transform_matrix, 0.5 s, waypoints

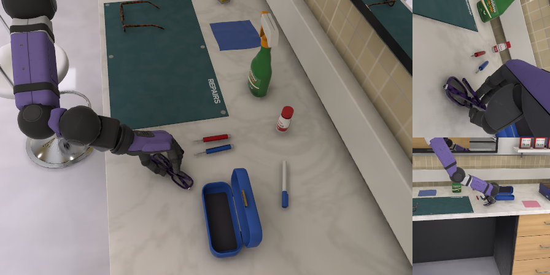R 443 230 27, 37 29 -88, -38 92 14, 16, tips 16 31 122, 21 62 123, 4 62 123, -12 58 120, -28 54 107. Base. Camera 865 204 721, -57 15 -81, 21 98 4
matrix: -0.849 -0.377 0.371 0.443 -0.279 0.915 0.291 0.230 -0.449 0.143 -0.882 0.027; gripper: 0.016; thumb: 0.016 0.031 0.122; index: 0.021 0.062 0.123; middle: 0.004 0.062 0.123; ring: -0.012 0.058 0.120; little: -0.028 0.054 0.107
base: 0.000 0.000 0.000

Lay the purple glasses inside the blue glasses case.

gripper: 0.011; thumb: 0.015 0.033 0.122; index: 0.021 0.060 0.122; middle: 0.004 0.060 0.123; ring: -0.012 0.053 0.119
